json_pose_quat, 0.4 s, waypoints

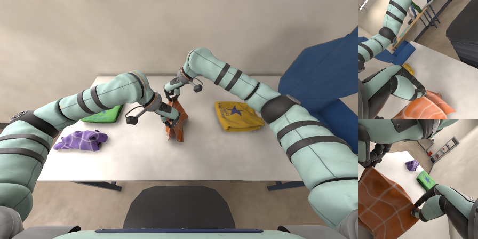R 516 31 171, 0 0 -100, 4 100 0, 0, tips 12 32 104, 14 44 105, 6 38 53. L 379 29 171, 0 -2 -100, 3 100 -2, 0, tips 12 -32 105, 15 -41 105, 6 -38 52. Base. Head 0 48. Camera 134 0 564, 57 0 -82, 0 -100 0
{"right": {"position": [0.516, 0.031, 0.171], "rotation": [0.002, 0.020, 1.000, -0.001], "gripper": 0.000, "thumb": [0.012, 0.032, 0.104], "index": [0.014, 0.044, 0.105], "middle": [0.006, 0.038, 0.053]}, "left": {"position": [0.379, 0.029, 0.171], "rotation": [0.001, -0.017, -1.000, 0.008], "gripper": 0.000, "thumb": [0.012, -0.032, 0.105], "index": [0.015, -0.041, 0.105], "middle": [0.006, -0.038, 0.052]}, "base": [0.000, 0.000, 0.000], "head": [-0.001, 0.836]}

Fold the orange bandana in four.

{"right": {"position": [0.516, 0.031, 0.194], "rotation": [0.001, 0.020, 1.000, -0.001], "gripper": 0.001, "thumb": [0.015, 0.052, 0.096], "index": [0.018, 0.025, 0.095]}, "left": {"position": [0.379, 0.029, 0.194], "rotation": [0.002, -0.018, -1.000, 0.008], "thumb": [0.015, -0.055, 0.095], "index": [0.019, -0.019, 0.093]}}
